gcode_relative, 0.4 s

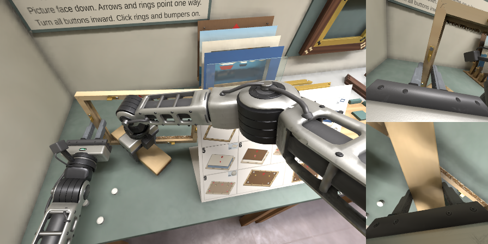R 398 165 36, 7 6 -100, 83 -55 2, 71. L 427 307 124, 99 11 1, 11 -99 0, 21. Base. Head 5 50. Camera 117 7 533, 64 6 -77, 9 -100 0

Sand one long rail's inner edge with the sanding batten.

T1 G91 G1 X-2.9 Y-4.0 Z0.4 A-0.3 B0.1 C-0.1 S61.3
T2 G91 G1 X0.0 Y0.0 Z0.0 A0.0 B0.0 C0.0 S0.0
